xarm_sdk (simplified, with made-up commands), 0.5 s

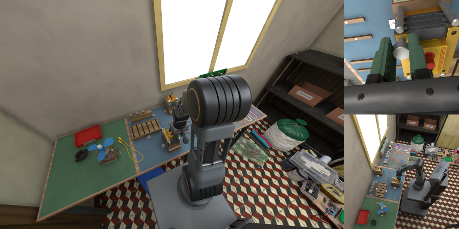R 340 -60 153, -1 0 -100, -3 100 0, 20. Base. Camera 11 134 763, 61 -27 -75, -41 -91 0
arm.set_servo_cartesian([339.5, -59.8, 153.1, 180.0, -0.3, -178.0])
arm.set_gripper_position(181)
base.move(0.0, 0.0, 0.0)

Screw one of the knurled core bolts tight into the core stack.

arm.set_servo_cartesian([339.6, -60.0, 152.1, 180.0, -0.3, -127.4])
arm.set_gripper_position(317)
